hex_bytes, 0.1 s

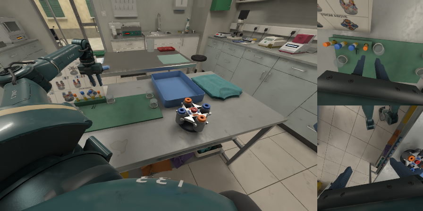R 351 154 86, 0 100 0, -82 0 57, 110. L -378 327 581, -1 100 0, 99 1 12, 29. Base. Head 35 41. Camera 487, 0 66 76, 100 0 0

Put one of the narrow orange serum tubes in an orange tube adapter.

8008008008008008000008157CF86F800800800BC7800800800800800
